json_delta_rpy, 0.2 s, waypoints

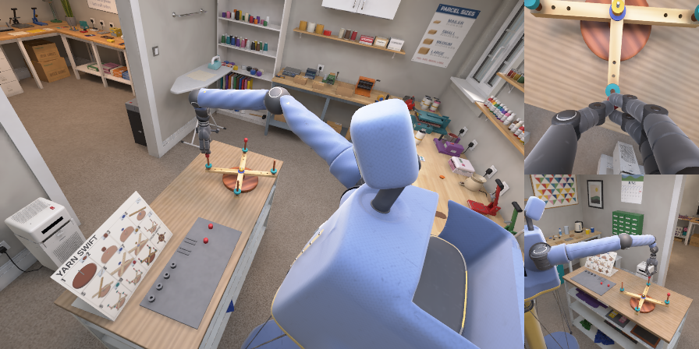R 1004 -338 212, -7 -4 -100, -57 82 0, 0, tips 0 -8 176, 15 5 178, -15 6 177. Base. Camera 89 475 1093, 40 -65 -65, -78 -61 13

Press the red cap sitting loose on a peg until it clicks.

{"arm": {"position": {"x": -0.2, "y": 2.2, "z": -10.2}, "rotation": {"roll": -0.8, "pitch": 0.5, "yaw": 0.0}, "thumb": {"thumb_x": 0.0, "thumb_y": 0.9, "thumb_z": -1.0}, "index": {"index_x": 0.0, "index_y": -1.1, "index_z": -0.6}, "middle": {"middle_x": 0.0, "middle_y": 0.6, "middle_z": 0.5}}}
